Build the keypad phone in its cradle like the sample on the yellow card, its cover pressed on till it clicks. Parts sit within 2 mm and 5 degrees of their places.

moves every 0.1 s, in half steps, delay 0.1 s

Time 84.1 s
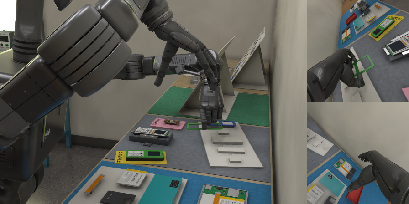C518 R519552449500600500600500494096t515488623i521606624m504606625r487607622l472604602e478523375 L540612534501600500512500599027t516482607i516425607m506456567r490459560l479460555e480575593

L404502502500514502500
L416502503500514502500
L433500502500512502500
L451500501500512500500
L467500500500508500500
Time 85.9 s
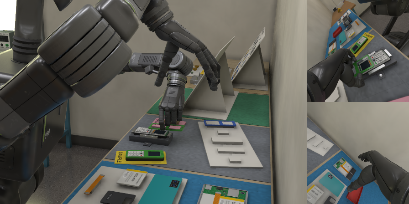C518 R519552449500600500600500494096t515488623i521606624m504606625r487607622l472604602e478523375 L511614536499600501527500596027t516482607i516425607m506456567r490459560l479460555e462574603

L443508514503500505500
L453510510504500503500
L468512506
L483514503
L494510501
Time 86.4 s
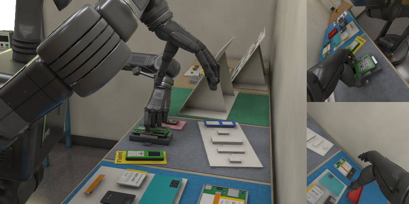C518 R519552449500600500600500494096t515488623i521606624m504606625r487607622l472604602e478523375 L500617539496600503526498596027t516482607i516425607m506456567r490459560l479460555e452572607

L498506500
hold
hold
hold
hold
hold
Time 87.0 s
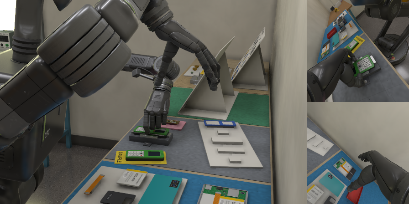C518 R519552449500600500600500494096t515488623i521606624m504606625r487607622l472604602e478523375 L500618539496600503527498596027t516482607i516425607m506456567r490459560l479460555e452572607

Lt501497499i500503500r500499499
hold
hold
L498498498500500502500
L498498498501500504500
L498498498501500504500
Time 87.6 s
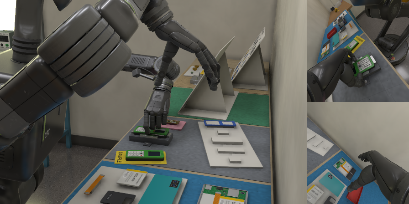C518 R519552449500600500600500494096t515488623i521606624m504606625r487607622l472604602e478523375 L500618539496600503526499596027t517482607i516424608m506456567r490458560l479460554e452572607

hold
hold
hold
L498498500500500500500
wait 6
L498498498497502504500
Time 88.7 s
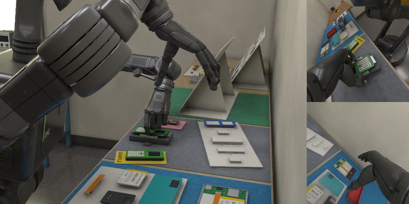C518 R519552449500600500600500494096t515488623i521606624m504606625r487607622l472604602e478523375 L500619539493600503526499596027t517482607i516424608m506456567r490458560l479460554e453572607

L498498498495504505500
hold
hold
L498496498500500500500
hold
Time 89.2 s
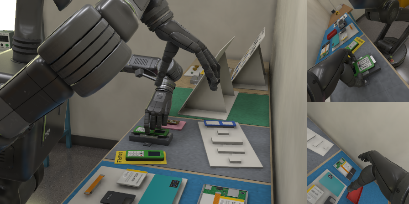C518 R519552449500600500600500494096t515488623i521606624m504606625r487607622l472604602e478523375 L500619539491600501528502596027t517482607i516424608m506456567r490458560l479460554e453572606

hold
L498498498
Lt499498499i501504498
hold
hold
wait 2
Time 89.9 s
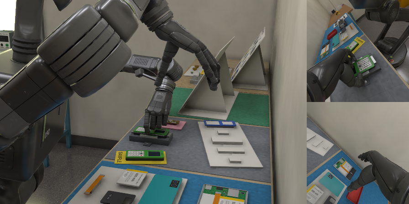C518 R519552449500600500600500494096t515488623i521606624m504606625r487607622l472604602e478523375 L500619539491600501528502596027t517482607i516424608m506456567r490458560l479460554e453573606

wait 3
L498500498
L498502498
hold
hold
Lt500499500i500502500
Lt500500501i500501500
Lt500501500i500499500
Lt499502501i500498500
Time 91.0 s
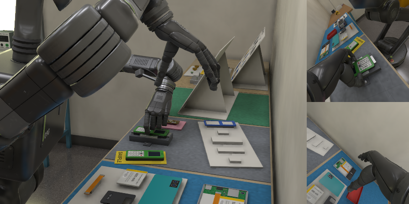C518 R519552449500600500600500494096t515488623i521606624m504606625r487607622l472604602e478523375 L500619539491600501528502596027t517482607i516424608m506456567r490458560l479460554e454573606

Lt500503501i500497501
Lt499503502i499497502
Lm500500501r500500501l500500501
Lm500500504r500501503l500500502
Lt500502501
Lt500502501
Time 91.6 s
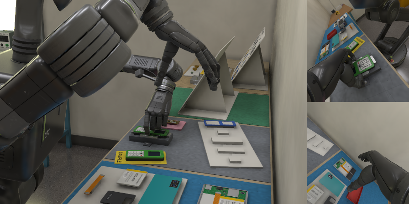C518 R519552449500600500600500494096t515488623i521606624m504606625r487607622l472604602e478523375 L500619539491600501528502596032t516485608i516420609m506456568r490459561l478460555e454573606

Ll500501501
Lt499502501
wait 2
L498496500
L498490500
L498486500
Lt500500499m500500501r500500501l501500501
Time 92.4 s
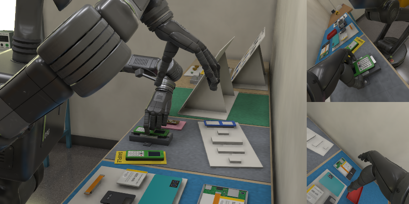C518 R519552449500600500600500494096t515488623i521606624m504606625r487607622l472604602e478523375 L500618539491600501528502596034t515487609i516420609m506456571r490459563l478461557e453572606

Lt500499499m500500502r500500502l501500502
Lm500500503
L498498498r500500502
Ll500500501
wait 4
Lr500500501
hold
hold
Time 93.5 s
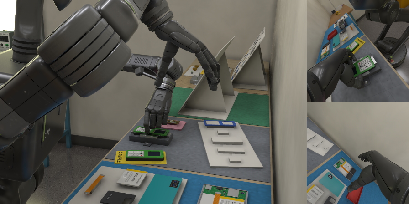C518 R519552449500600500600500494096t515488623i521606624m504606625r487607622l472604602e478523375 L500617539491600501528502596033t515486609i516420609m506456574r490459566l479461560e453572606

L500496498499500496500t501494498i501505498
L501496496498498491500t502489498i502511498
L503496496498498489500t502489498i502511498
L503496496498498491500t501495499i501505499
L503496496500498492500t500500499i500504500
L501496496499498494500t500502500
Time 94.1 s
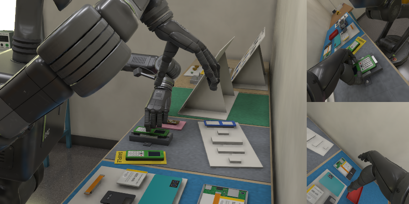C518 R519552449500600500600500494096t515488623i521606624m504606625r487607622l472604602e478523375 L501617539496600499527502596017t517475606i517431607m506456574r490459566l479461560e452572607

Lt500501500
Lt500497500
L498500498500500498500t500499500
L498502498t500498499i501503499m500500498r500500498l500500499
L498504498t500499500i500501500m500500501r500501500l501500500
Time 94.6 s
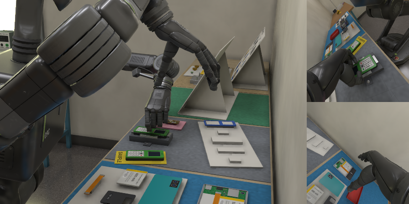C518 R519552449500600500600500494096t515488623i521606624m504606625r487607622l472604602e478523375 L502617538499600499527501596016t517475606i517433608m506456574r490459566l479461560e451571607

L498506500i500501500m500500501
L498508500t500497500i500502500m500500498r500500498l500500498
L498508500t501499500i500499500m500500501r500499500l500500501
Lm500500501l500500501
Lt500500501r500500502l500500501
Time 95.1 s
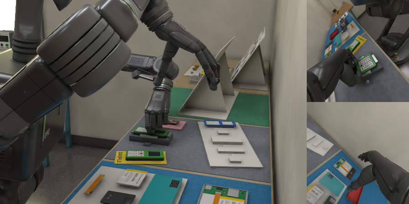C518 R519552449500600500600500494096t515488623i521606624m504606625r487607622l472604602e478523375 L502619538500600499526501596012t517473606i518435607m506456573r490460565l479461558e450571607

L500508502i499498501
L500512502
L500518502i499498502
L500524502t501501502
L499528504
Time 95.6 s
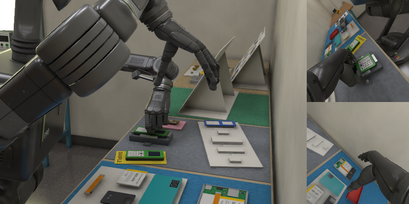C518 R519552449500600500600500494096t515488623i521606624m504606625r487607622l472604602e478523375 L502619539500600499526501596012t517472605i518434606m506457575r490460566l479461559e450571607

L499534504i499499503
Lt501501502i500499502
Lt501499502i500502501m500500497r500500498l500500498
Lr500500497
Lm500500497l501500497
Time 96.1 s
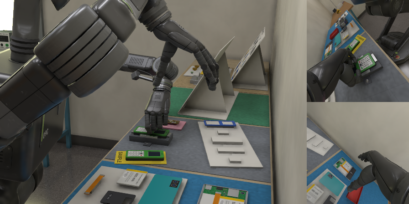C518 R518552449500600500600500494096t515488623i521606624m504606625r487607622l472604602e478523375 L502619539501600498526501597012t517471603i518432605m506456574r490460566l479461559e450572607

Lm500500497r500500497
hold
Lm500500497r499500497l500499498
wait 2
L498512498t501501503i500501503r500499500
L497490495t499507507i499495507m500500502r500500502l500500502
